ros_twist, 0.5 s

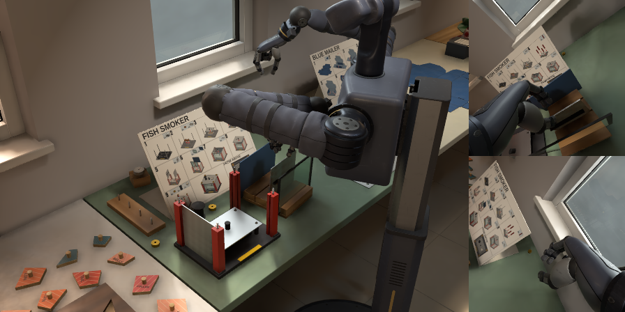R 439 -380 332, 1 0 -100, 98 17 0, 22, tips 15 28 125, 24 65 125, 6 66 126, -10 40 66, -22 39 60. L 292 -89 192, 5 -2 -100, -95 32 -5, 27, tips 15 -26 125, 24 -68 126, 7 -68 125, -10 -40 66, -22 -39 59. Base. Camera -74 1307 1062, 30 -79 -53, -94 -35 -1

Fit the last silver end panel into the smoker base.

right_twist: {linear: {x: 0.000, y: 0.000, z: 0.000}, angular: {x: 0.00, y: 0.00, z: 0.00}}
right_gripper: {position: 0.022}
right_thumb: {thumb_x: 0.000, thumb_y: 0.000, thumb_z: 0.000}
right_index: {index_x: 0.000, index_y: 0.000, index_z: 0.000}
right_middle: {middle_x: 0.000, middle_y: 0.000, middle_z: 0.000}
right_ring: {ring_x: 0.000, ring_y: 0.000, ring_z: 0.000}
right_little: {little_x: 0.000, little_y: 0.000, little_z: 0.000}
left_twist: {linear: {x: -0.006, y: 0.003, z: -0.062}, angular: {x: 0.00, y: 0.00, z: -0.02}}
left_gripper: {position: 0.013}
left_thumb: {thumb_x: 0.001, thumb_y: -0.025, thumb_z: -0.005}
left_index: {index_x: -0.001, index_y: 0.013, index_z: -0.002}
left_middle: {middle_x: -0.001, middle_y: 0.011, middle_z: -0.002}
left_ring: {ring_x: 0.000, ring_y: 0.000, ring_z: -0.005}
left_little: {little_x: 0.001, little_y: -0.001, little_z: -0.004}
cmd_vel: {linear: {x: 0.000, y: 0.000}, angular: {z: 0.000}}
